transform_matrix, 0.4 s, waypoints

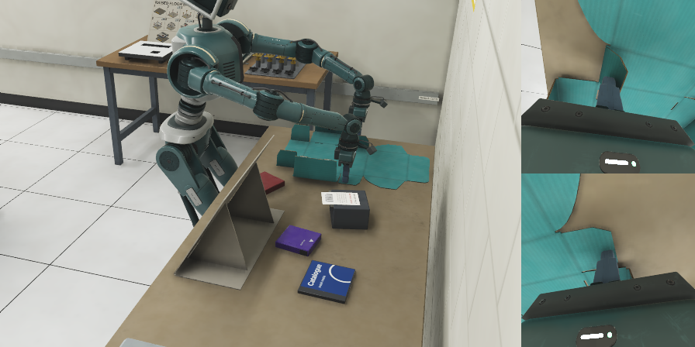R 596 -189 815, 0 0 -100, -3 -100 0, 0. L 605 105 862, -1 -5 -100, -1 -100 6, 0. Base. Camera 741 -1987 1757, -22 86 -46, 97 25 1
right matrix: 1.000 -0.029 -0.002 0.596 -0.029 -1.000 -0.004 -0.189 -0.002 0.004 -1.000 0.815; gripper: 0.000
left matrix: 1.000 -0.007 -0.006 0.605 -0.008 -0.998 -0.055 0.105 -0.006 0.055 -0.998 0.862; gripper: 0.000
base: 0.000 0.000 0.000

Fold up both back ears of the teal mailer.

right matrix: 1.000 -0.027 -0.006 0.599 -0.027 -1.000 0.001 -0.204 -0.006 -0.001 -1.000 0.825
left matrix: 1.000 -0.006 -0.011 0.606 -0.008 -0.979 -0.202 0.078 -0.010 0.202 -0.979 0.814
